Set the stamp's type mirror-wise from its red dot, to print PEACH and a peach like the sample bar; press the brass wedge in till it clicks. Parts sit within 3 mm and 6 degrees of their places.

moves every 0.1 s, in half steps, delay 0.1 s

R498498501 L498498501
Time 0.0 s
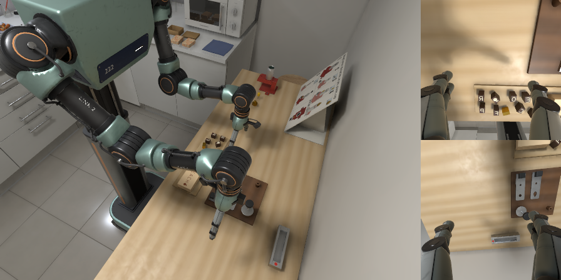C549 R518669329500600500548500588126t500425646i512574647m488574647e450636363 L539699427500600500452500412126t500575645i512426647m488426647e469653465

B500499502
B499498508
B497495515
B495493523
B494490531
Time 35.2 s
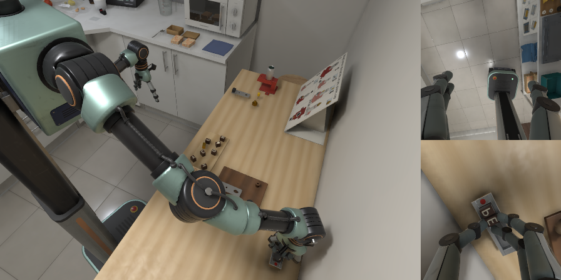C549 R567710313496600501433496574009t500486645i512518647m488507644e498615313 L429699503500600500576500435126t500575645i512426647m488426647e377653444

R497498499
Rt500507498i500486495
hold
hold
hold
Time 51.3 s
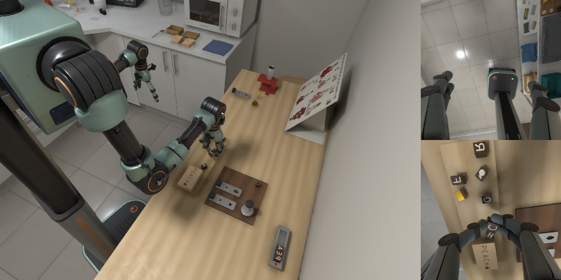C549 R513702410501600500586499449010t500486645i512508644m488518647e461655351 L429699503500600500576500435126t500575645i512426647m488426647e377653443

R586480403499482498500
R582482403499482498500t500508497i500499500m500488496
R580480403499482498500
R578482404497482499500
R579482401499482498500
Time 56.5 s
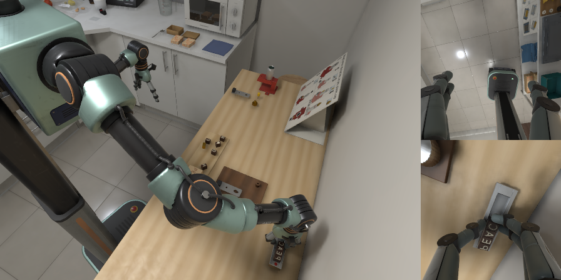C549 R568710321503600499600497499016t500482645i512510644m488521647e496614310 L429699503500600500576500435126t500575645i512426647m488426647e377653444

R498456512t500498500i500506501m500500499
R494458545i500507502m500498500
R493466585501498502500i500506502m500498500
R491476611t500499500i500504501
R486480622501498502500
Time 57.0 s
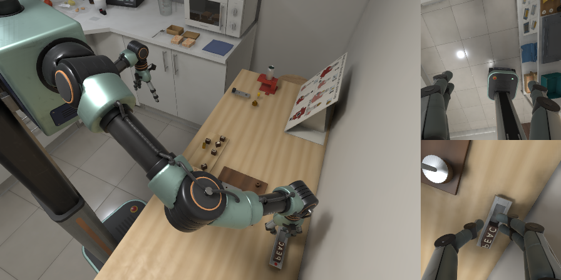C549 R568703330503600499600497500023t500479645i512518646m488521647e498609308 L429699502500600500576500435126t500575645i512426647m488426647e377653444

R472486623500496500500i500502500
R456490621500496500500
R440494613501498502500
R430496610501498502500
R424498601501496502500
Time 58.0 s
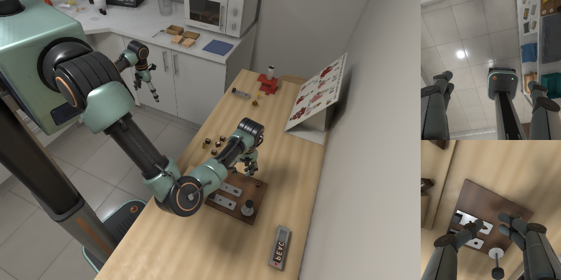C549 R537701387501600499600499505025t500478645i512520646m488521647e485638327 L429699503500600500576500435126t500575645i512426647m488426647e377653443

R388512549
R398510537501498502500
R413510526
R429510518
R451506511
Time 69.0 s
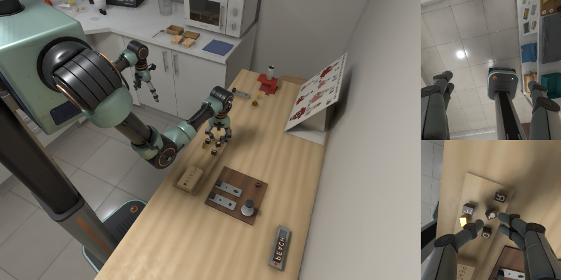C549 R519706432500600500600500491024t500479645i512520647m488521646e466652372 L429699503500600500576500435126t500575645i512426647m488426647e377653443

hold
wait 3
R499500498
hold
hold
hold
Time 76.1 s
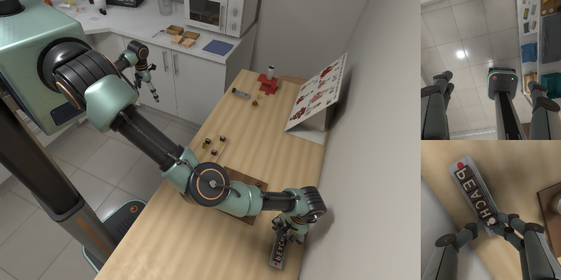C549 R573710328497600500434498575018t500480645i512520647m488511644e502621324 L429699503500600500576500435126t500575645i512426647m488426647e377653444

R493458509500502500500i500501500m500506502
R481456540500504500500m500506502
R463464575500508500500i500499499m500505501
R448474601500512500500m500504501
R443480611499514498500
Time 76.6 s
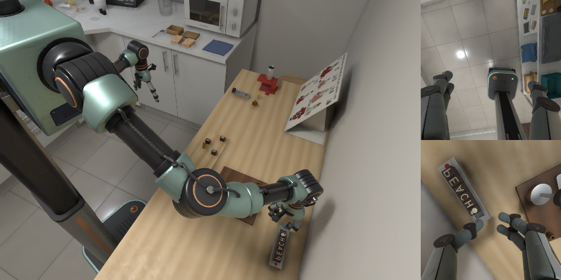C549 R568702339497600500437498577024t500479645i512521647m488518646e499617316 L429699502500600500576500435126t500575645i512426647m488426647e377653444

R438486613500514500500
R433492611500516500500
R427498609502516499500
R424500606502514499500
R422502600500514500500
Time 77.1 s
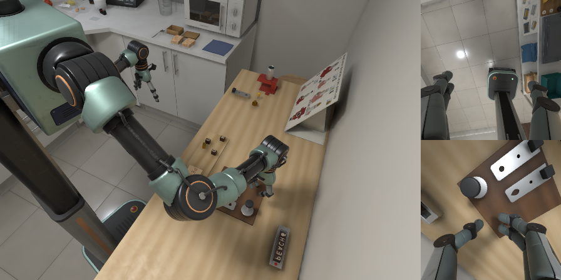C549 R552700368498600500448499585024t500479645i512520646m488520646e494623316 L429699503500600500576500435126t500575645i512426647m488426647e377653444

R422504600500514500500
R420506601500514500500
R418508602500514500500
R417508600500514500500
R419506599499514498500
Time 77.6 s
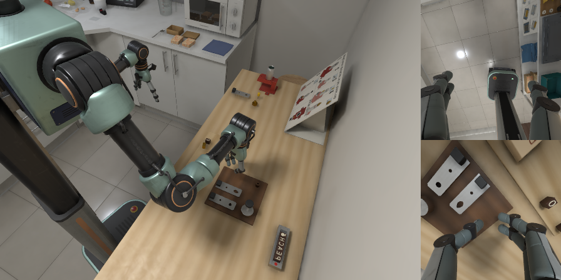C549 R533702392498600500458499591024t500479645i512520646m488520646e482642332 L429699503500600500576500435126t500575645i512426647m488426647e377653443

R418506597501514497500
R416508596502514499500
R421506592500514500500
R428506583499512498500
R441504567499510498500
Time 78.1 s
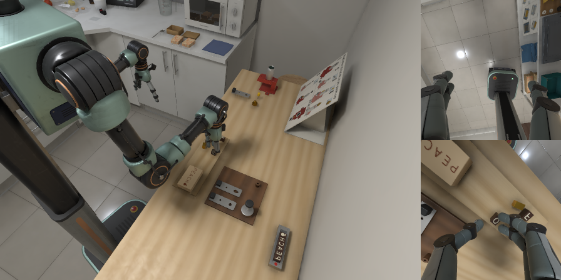C549 R510704420499600500471500596024t500479645i512520646m488520646e462655357 L429699503500600500576500435126t500575645i512426647m488426647e377653443

R454504551500506500500
R468502534500504500500
R480502521500504500500
R490502508
R498504501
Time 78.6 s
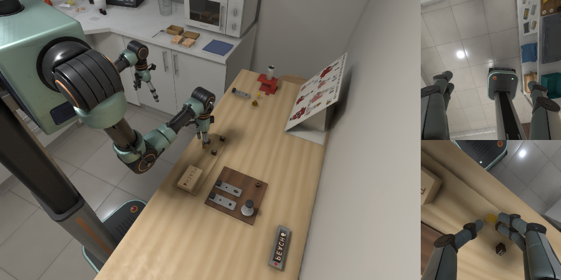C549 R501706430500600500476500597024t500479645i512520646m488520646e450655370 L429699503500600500576500435126t500575645i512426647m488426647e377653443

hold
hold
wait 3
R501500497
hold
hold
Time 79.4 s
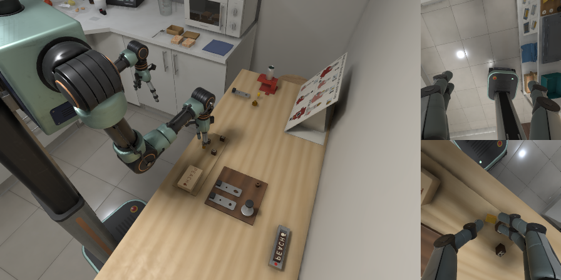C549 R501706430500600500476500597024t500479645i512520646m488520646e450655370 L429699503500600500576500435126t500575645i512426647m488426647e377653443

hold
R499514498
R501530497502502499500
R499532498
R499524498500502500500t500504500i500496500m500496500
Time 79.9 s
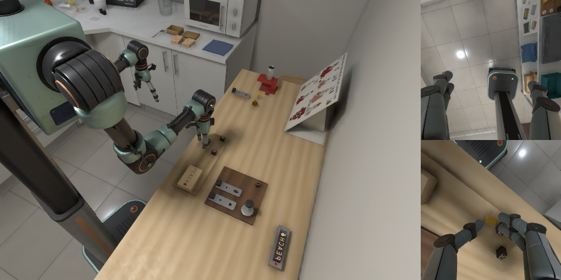C549 R502710430500600500477500597024t500479645i512520646m488520646e450656370 L429699503500600500576500435126t500575645i512426647m488426647e377653443

R497512499
R497504499t500504500i500496500m500495500
R497500499t500504500i500495500m500495500
Rt500499500m500501500
Rt500502499i500500499m500498499
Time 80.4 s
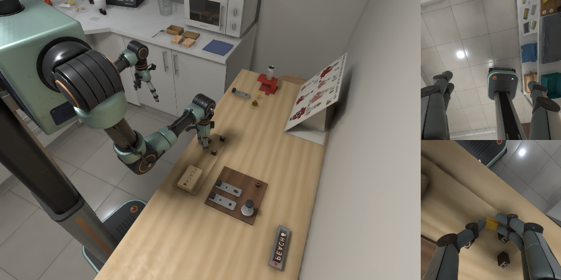C549 R502713430500600500478500597018t500482645i512517646m488517647e450656370 L429699503500600500576500435126t500575645i512426647m488426647e377653443

Rt500506498i500498499m500495498
R499496498t500510496i500495498m500492497
R499478498t500510496m500491497
R502458495500502500500i500495499m500490497
R517450478500512500500
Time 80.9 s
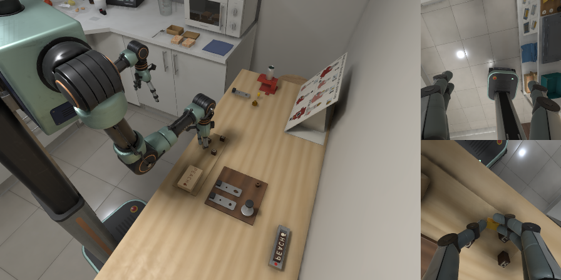C549 R502713430500600500478500597013t500484645i512512645m488517646e450656370 L429699503500600500576500435126t500575645i512426647m488426647e377653443

R538458455499524498500m500489496
R562470428499540498500t500507498i500499499m500488496
R576480411499550498500
R584486404502554499500
R583488402502554499500
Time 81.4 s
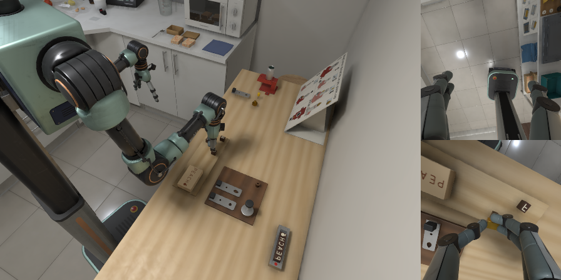C549 R514703417501600499504501600010t500485644i512507644m488518647e463654356 L429699503500600500576500435126t500575645i512426647m488426647e377653443

R582488398499556498500
R577490402499554498500
R577488402501554497500
R578488400501554497500
R579490397501556497500
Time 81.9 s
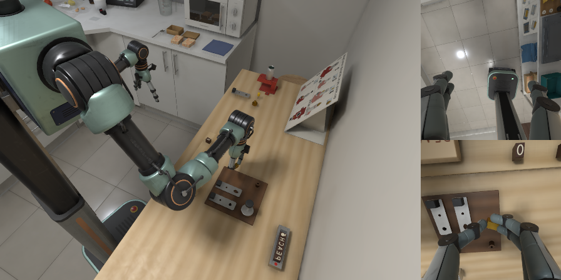C549 R534701394502600499547500588010t500485645i512507643m488517647e483641331 L429699503500600500576500435126t500575645i512426647m488426647e377653443

R578492398501556497500
R573494397501554497500
R570496394501554497500
R564500392501554497500
R562504391500554496500
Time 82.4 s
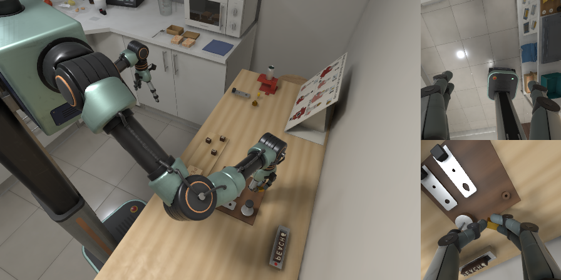C549 R557699364503600499586498551010t500485645i512507643m488517647e495622316 L429699503500600500576500435126t500575645i512426647m488426647e377653443

R552508399500550496500
R545508409501544497500
R536508423501536497500
R524506443501526497500
R513504458501518497500
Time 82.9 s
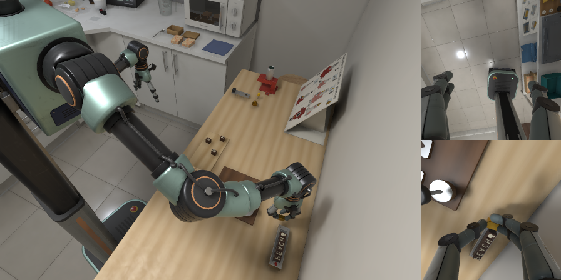C549 R570702341504600499599496513010t500485645i512507643m488517647e498616314 L429699503500600500576500435126t500575645i512426647m488426647e377653444

R507500474499512498500
R503500486
R499500496499502498500
R497502499
Rm500487495
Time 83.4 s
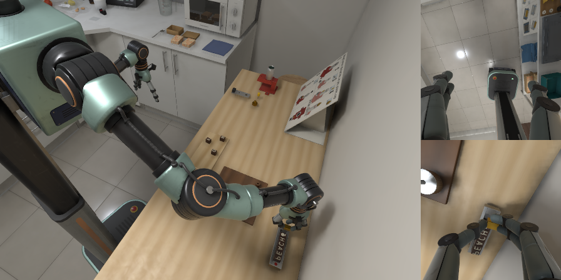C549 R574703333505600498600495500010t500485645i512507643m488517647e499616314 L429699503500600500576500435126t500575645i512426647m488426647e377653444

R496498500
hold
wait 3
R496496500
hold
R496496500
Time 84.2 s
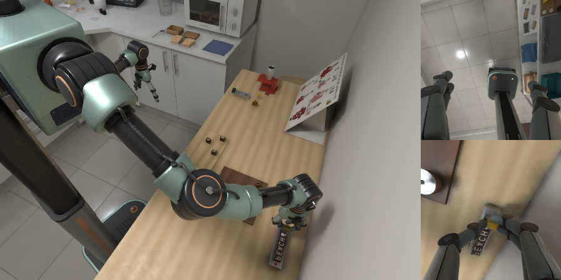C549 R574704333506600498600494500010t500485645i512507643m488517647e499616314 L429699503500600500576500435126t500575645i512426647m488426647e377653444

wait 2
R493506499498502501500
R490516497
R493520499
R495516498
R495512498
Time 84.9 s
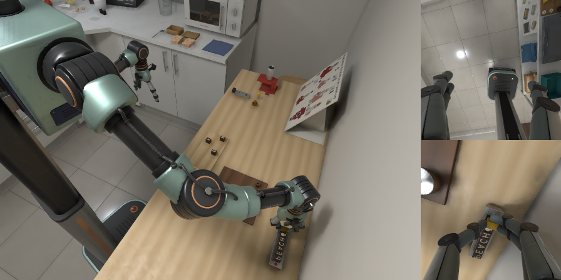C549 R573707332505600497600495499010t500485645i512507643m488517647e498618316 L429699503500600500576500435126t500575645i512426647m488426647e377653444

R496508495
R497506497
R496506500
R496502501
hold
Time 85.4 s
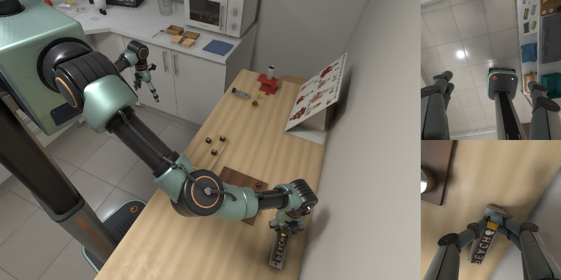C549 R573710332505600497600495499010t500485645i512507643m488517647e498620318 L429699503500600500576500435126t500575645i512426647m488426647e377653444

hold
R496498500t500505498m500490496
Rt500502499m500497499
R497498499t500499500i500501500m500501500
Rt500498500i500502500m500502500
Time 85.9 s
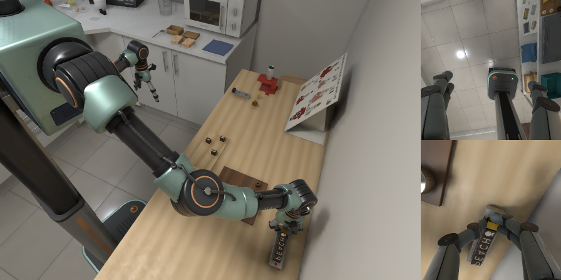C549 R573710332505600497600495499011t500485645i512507643m488518647e498620318 L429699503500600500576500435126t500575645i512426647m488426647e377653444

R497496499t500496500i500504500m500503500
R496492500i500504500
R497478499501500504500m500502500
R496466500506500509500t500498501i500506502m500499500
R483470507i500507503m500499500
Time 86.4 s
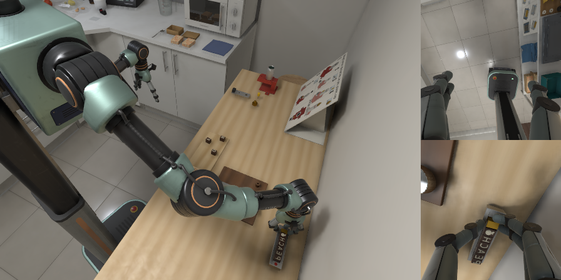C549 R573709332504600498600496499018t500481645i512511643m488521647e498620317 L429699503500600500576500435126t500575645i512426647m488426647e377653444

R468484513501500504500i500507503
R470500510t500499500
R483506505501500502500
R493506503i500502500
R496500501
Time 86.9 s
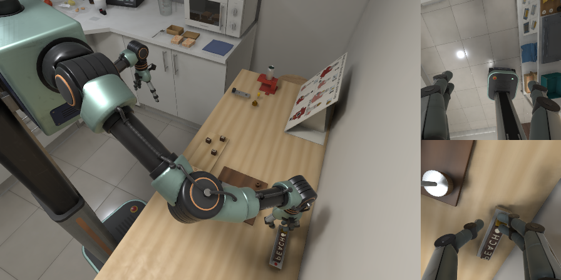C549 R568706334500600500600500499024t500479646i512519647m488520647e498617313 L429699503500600500576500435126t500575645i512426647m488426647e377653444

hold
hold
R497498499
R497502499
R496508500
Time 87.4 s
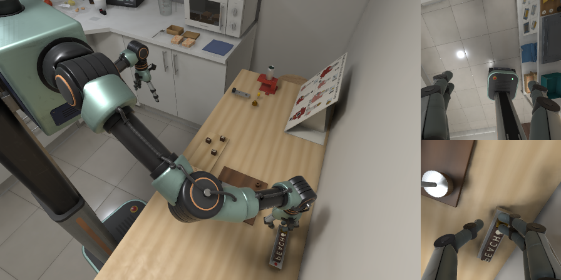C549 R568707334500600500600500499025t500479645i512520647m488520647e497617314 L429699503500600500576500435126t500575645i512426647m488426647e377653444

R496512500
R496514500
R494516500m500502501
R494516500m500503502
R493518499m500504503
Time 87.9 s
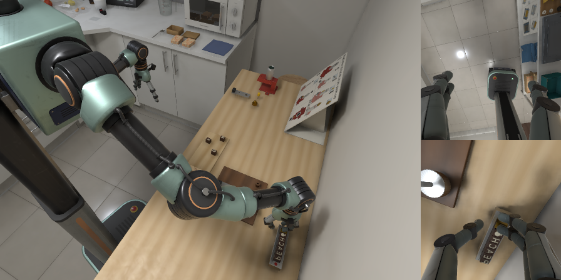C549 R569708334501600499600499499023t500479645i512520647m488518644e497619315 L429699503500600500576500435126t500575645i512426647m488426647e377653444

R493518499m500505503
R491518499m500506504
R491520499m500507505
Rm500508505
Rm500509506
Rm500510506
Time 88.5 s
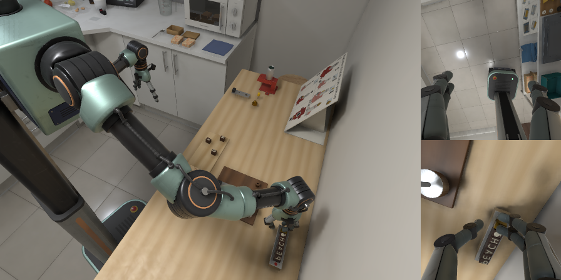C549 R569709334502600499600498500023t500479645i512520647m488517644e497619316 L429699503500600500576500435126t500575645i512426647m488426647e377653444

Rm500511506
R491516499m500511506
R491500499m500512506
R494478500505502507500t500495500i500504500m500517505
R499458509t500487500i500513500m500526503
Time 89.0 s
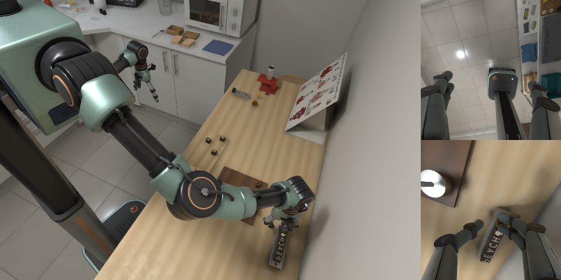C549 R568707334501600499600499499025t500478645i512521647m488521648e497618315 L429700503500600500576500435126t500575645i512426647m488426647e377653444

R505440524504500505500t500486500i500514500m500518499
R510442552i500511500m500504497
R516450578t500495500m500496497
R520462593m500495498
R522468592
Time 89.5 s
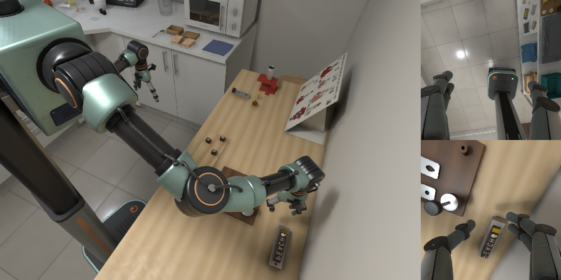C549 R572695346498600501600502499055t500464646i512535647m488537647e501615316 L429699503500600500576500435126t500575645i512426647m488426647e377653444

R520474582
R515478565m500499500
R509484544
R504490526
R498494512
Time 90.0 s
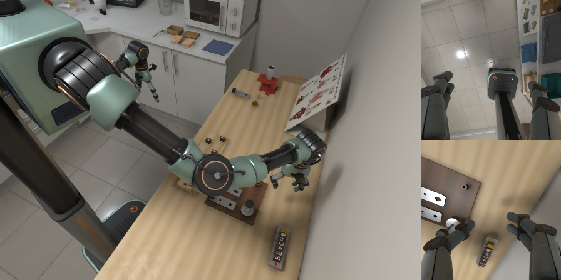C549 R577690364498600501600502499055t500464646i512535647m488536647e504622332 L429699503500600500576500435126t500575645i512426647m488426647e377653443

hold
hold
hold
hold
hold
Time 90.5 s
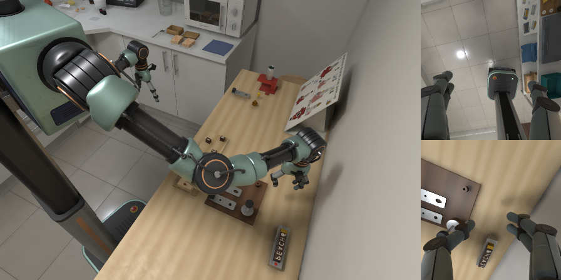C549 R577690365498600501600502499055t500464646i512535647m488536647e505623333 L429699503500600500576500435126t500575645i512426647m488426647e377653443

hold
hold
hold
hold
hold
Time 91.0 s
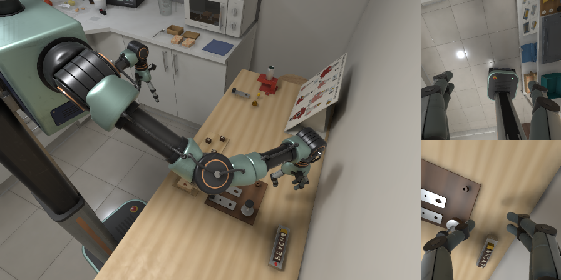C549 R577690365498600501600502499055t500464646i512535647m488536647e505623333 L429699503500600500576500435126t500575645i512426647m488426647e377653443

done
